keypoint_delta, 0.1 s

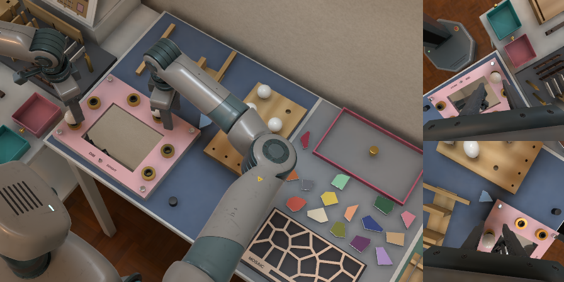R -126 1378 810, 1 100 0, -27 0 -96, 52. L -377 1339 809, 1 100 -1, -53 1 85, 52. Base. Camera 2226, -1 88 47, 100 2 0

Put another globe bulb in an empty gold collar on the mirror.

R548494477487500502512500497 L557488503472498474523500529 B500500500
